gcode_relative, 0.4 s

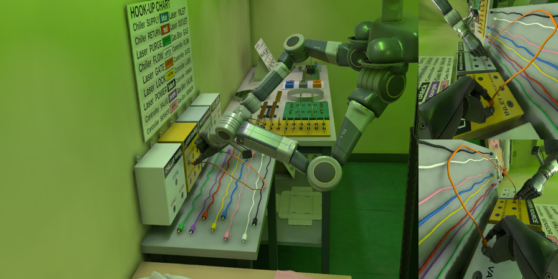R 643 -104 86, 72 3 -69, -4 100 0, 2, tips 14 35 124, 16 58 126, 6 45 62, -10 43 56, -22 42 51. L 642 165 155, 70 1 -71, -1 100 0, 2, tips 13 -35 124, 16 -58 126, 7 -45 62, -10 -43 56, -22 -42 51. Base. Camera 266 1499 730, 23 -91 -34, -97 -21 -8

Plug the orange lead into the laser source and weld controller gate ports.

T1 G91 G1 X0.3 Y0.0 Z-0.2 A0.0 B0.0 C0.0 S0.6
T1 M100 (thumb) 0.7 10.1 -5.1
T1 M100 (index) 1.7 -9.9 -6.0
T2 G91 G1 X0.3 Y0.2 Z-0.4 A0.0 B0.0 C0.0 S0.0
T2 M100 (thumb) 1.8 -10.1 -5.0
T2 M100 (index) 2.3 10.0 -5.0
